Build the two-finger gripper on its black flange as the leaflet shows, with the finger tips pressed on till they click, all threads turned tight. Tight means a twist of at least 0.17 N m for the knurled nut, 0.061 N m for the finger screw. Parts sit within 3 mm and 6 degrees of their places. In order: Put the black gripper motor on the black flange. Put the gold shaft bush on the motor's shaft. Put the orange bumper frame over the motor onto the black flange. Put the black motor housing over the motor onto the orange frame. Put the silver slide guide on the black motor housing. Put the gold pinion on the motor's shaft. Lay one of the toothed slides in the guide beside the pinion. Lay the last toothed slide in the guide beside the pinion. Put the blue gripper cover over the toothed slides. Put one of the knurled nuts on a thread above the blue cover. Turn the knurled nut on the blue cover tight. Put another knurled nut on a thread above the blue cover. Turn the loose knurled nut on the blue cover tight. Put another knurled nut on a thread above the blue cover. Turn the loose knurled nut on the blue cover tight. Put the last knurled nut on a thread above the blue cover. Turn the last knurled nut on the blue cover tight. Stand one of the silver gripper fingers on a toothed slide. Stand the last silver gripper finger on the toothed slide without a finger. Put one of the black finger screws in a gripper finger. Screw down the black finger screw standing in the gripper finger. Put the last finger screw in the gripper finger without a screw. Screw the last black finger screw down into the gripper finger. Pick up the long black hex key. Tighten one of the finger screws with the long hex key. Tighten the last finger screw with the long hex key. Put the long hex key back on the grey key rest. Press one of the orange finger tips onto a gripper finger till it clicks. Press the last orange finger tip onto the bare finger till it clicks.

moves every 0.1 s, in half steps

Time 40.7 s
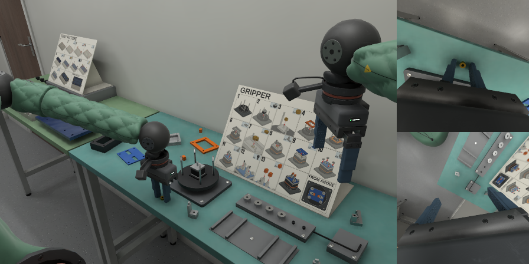C527 R557589376499600500499500600110e604558262 L463661445500600500423500564030e344574474

hold
hold
hold
hold
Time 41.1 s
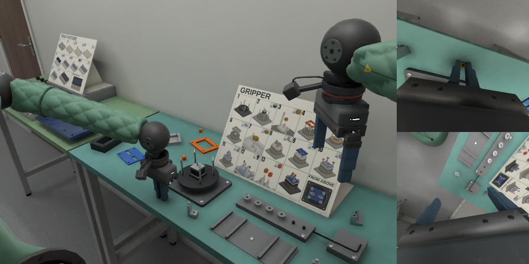C527 R557588376499600500499500600110e604558262 L463661445500600500423500564012e344574474

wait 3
L498488499
L498476499
L496464498
L497452501
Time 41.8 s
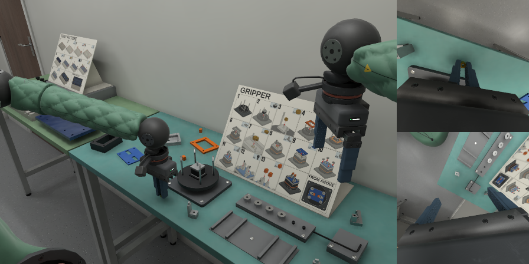C527 R557588376499600500499500600110e604558262 L463657445500600500423500564012e343572473

L502440501e507470499
L509432505
L519430511
L533432518500502500500
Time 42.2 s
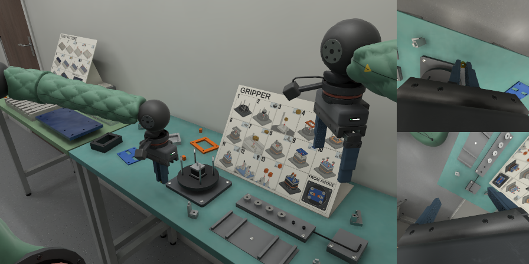C527 R557588376499600500499500600110e604557262 L465643447500600500423500564012e344565473

L552434526500504500500
L565438531500506500500e562472504
L570446534500506500500e571474503
L571452537503506499500
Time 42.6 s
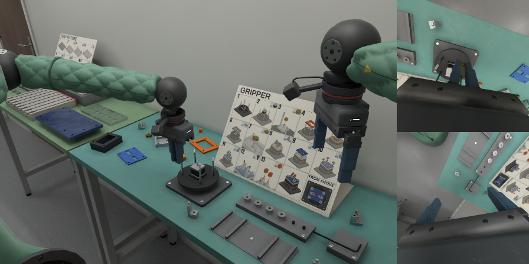C527 R557589376499600500499500600110e604558262 L479630453500600499425500567012e355559474

L562466532503506499500
L550480525501506498500
L533498518
L519512511
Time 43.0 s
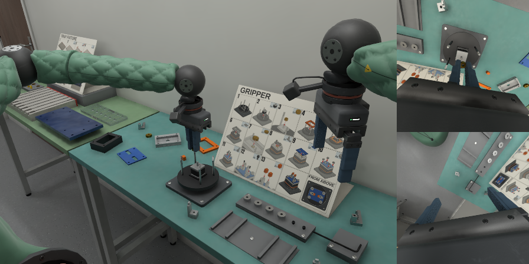C527 R557588376499600500499500600110e604557262 L490626459500600500428500569012e365558474

L507522504
L500524500
L498518499
L498512499e513508501
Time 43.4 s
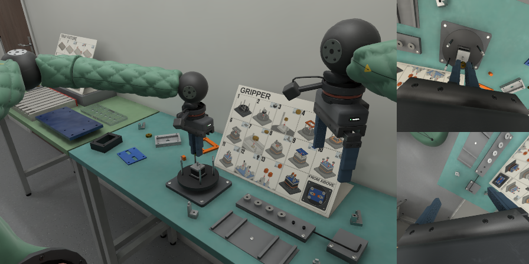C527 R557588376499600500499500600110e604557262 L492631460500600500428500569012e366561474

hold
hold
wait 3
L496498498
hold
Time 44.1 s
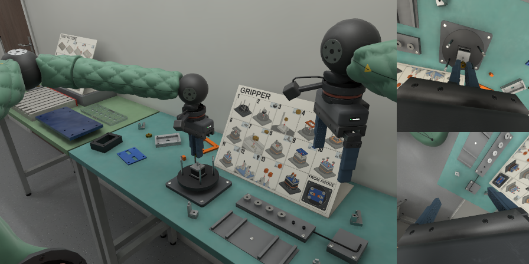C527 R557588376499600500499500600110e604558262 L492632460500600500428500569012e367560474

L496498500
L496496500
hold
hold
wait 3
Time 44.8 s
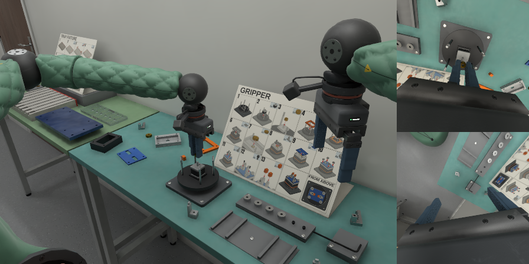C527 R557588376499600500499500600110e604558262 L491632460500600500428500569012e366560474

L498508499
L498518499
L498520499
L498514499
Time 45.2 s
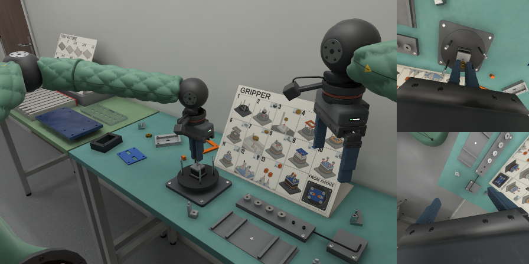C527 R557588376499600500499500600110e604558262 L492636460500600500428500569012e367562475

L496510498
L496506498
L498504499
L498504499
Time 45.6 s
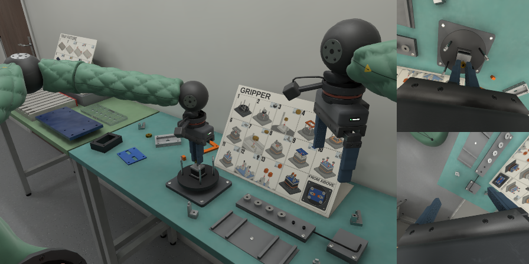C527 R557588376499600500499500600110e604558262 L492638460500600500428500569012e367563475

hold
hold
hold
L496506500
L496514500
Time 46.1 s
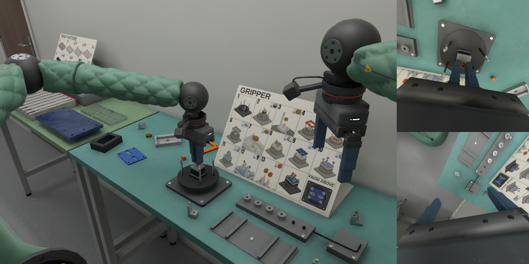C527 R557588376499600500499500600110e604558262 L492639460500600500428500569012e367564475

L496514498
L498508499
L498504499
hold
hold
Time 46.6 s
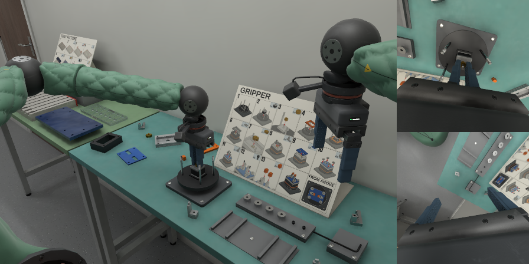C527 R557588376499600500499500600110e604558262 L492641460500600500428500569012e367565475

L496500498500500500510
L496500498500500500509
hold
hold
L498490499
